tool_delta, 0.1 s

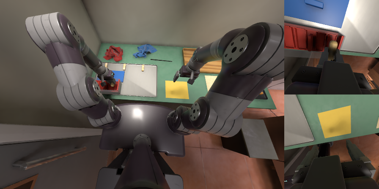R 271 559 319, 0 100 0, 100 0 -8, 94. L -229 648 353, 15 99 0, 99 -15 -3, 23. Base. Camera 777, 0 93 36, 100 0 0

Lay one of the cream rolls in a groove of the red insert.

R500500500500500500500 L499499505500500500497
